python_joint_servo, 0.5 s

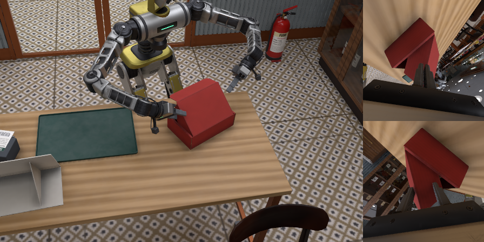R joints 68 55 -63 78 -53 72 56, 521 -209 140, 10 82 -56, -64 -38 -67, 48. L joints 75 46 -72 91 115 -56 -103, 522 79 154, 15 -79 -60, 63 -39 68, 4. Torso joints 323. Base. Camera 1503 -979 1377, -55 44 -71, 58 81 5
right.servo_j([1.179, 0.967, -1.096, 1.367, -0.919, 1.257, 0.977])
right.gripper.move(0.048)
left.servo_j([1.315, 0.798, -1.260, 1.580, 2.010, -0.970, -1.797])
left.gripper.move(0.004)
torso.move(0.323)
base.move(0.000, 0.000, 0.000)

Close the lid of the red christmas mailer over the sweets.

right.servo_j([1.183, 0.967, -1.096, 1.371, -0.919, 1.258, 0.984])
right.gripper.move(0.047)
left.servo_j([1.565, 0.343, -1.368, 1.010, 1.885, -1.269, -2.207])
left.gripper.move(0.000)
torso.move(0.320)
